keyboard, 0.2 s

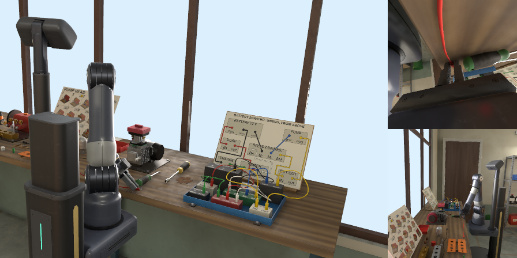R -203 659 1454, 69 70 -16, 22 0 98, 11. Base. Camera 674, 2 26 96, 100 -7 0

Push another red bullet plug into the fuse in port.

> x11
